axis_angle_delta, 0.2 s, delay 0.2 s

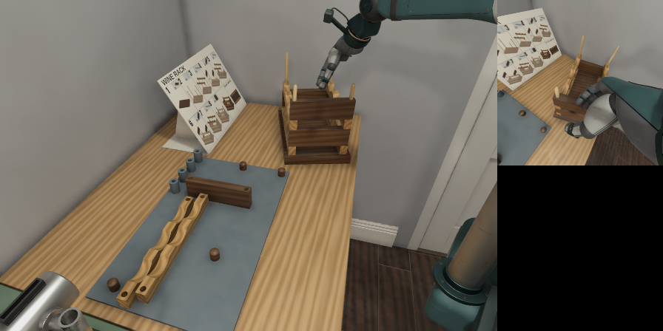R 220 634 1058, -43 20 -88, 81 51 -29, 44, tips 15 18 124, 21 76 125, 4 76 125. Base. Camera -530 228 1403, 59 54 -60, 66 -75 -3

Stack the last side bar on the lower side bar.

position: -4.6 -1.7 -2.5; rotation: -0.20 0.58 -0.79 15.7; gripper: 4.3; thumb: 0.0 0.0 0.0; index: 0.0 0.0 0.0; middle: 0.0 0.0 0.0
base: 0.0 0.0 0.0
